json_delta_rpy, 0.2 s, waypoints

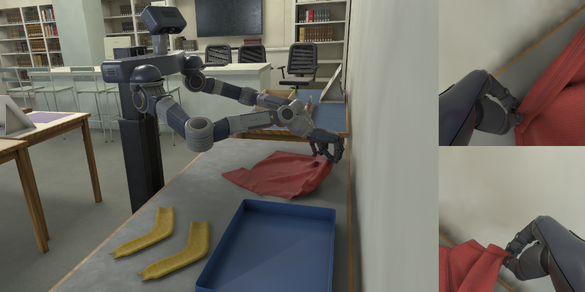R 752 -127 146, 33 6 -94, 93 17 34, 0, tips 15 39 124, 21 50 125, 7 50 126, -12 47 122, -28 49 109. L 678 225 28, 0 0 -100, -100 -1 0, 2, tips 16 -35 125, 22 -51 126, 8 -51 127, -13 -47 121, -27 -49 109. Base. Camera 766 -1325 599, -33 89 -32, 94 33 -5

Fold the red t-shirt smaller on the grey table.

{"right": {"position": {"x": -0.6, "y": -0.1, "z": 0.2}, "thumb": {"thumb_x": 3.9, "thumb_y": 31.1, "thumb_z": -16.0}, "index": {"index_x": -1.4, "index_y": -17.7, "index_z": -8.8}, "middle": {"middle_x": -2.5, "middle_y": -9.7, "middle_z": -5.3}, "ring": {"ring_x": 0.0, "ring_y": -0.1, "ring_z": 0.0}, "little": {"little_x": 0.2, "little_y": 0.4, "little_z": 0.5}}, "left": {"position": {"x": -0.2, "y": 0.2, "z": -0.3}, "rotation": {"roll": 0.1, "pitch": 0.0, "yaw": 0.0}, "grip": 0.00, "thumb": {"thumb_x": 2.7, "thumb_y": -37.0, "thumb_z": -17.5}, "index": {"index_x": -3.1, "index_y": 20.3, "index_z": -10.0}, "middle": {"middle_x": -2.6, "middle_y": 12.3, "middle_z": -6.6}, "ring": {"ring_x": 0.0, "ring_y": 0.1, "ring_z": -0.1}, "little": {"little_x": -0.4, "little_y": -0.4, "little_z": 0.5}}, "base": {"forward": 0.1, "left": -0.1, "turn_left": 0.0}}
